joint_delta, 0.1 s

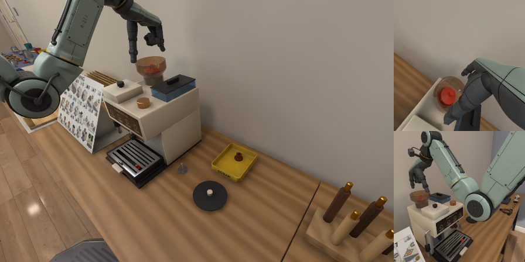R joints 14 22 117 4 -101 -4, 636 -107 1115, 2 0 -100, 99 -15 2, 83, tips 19 -13 147, 20 125 148, 8 52 89, -13 48 79. Torso joints 757. Camera 82 -630 1309, 68 42 -60, 49 -87 -6

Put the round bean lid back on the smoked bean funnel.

R531506496520497480491t500505502i500489502m500500500r500500500
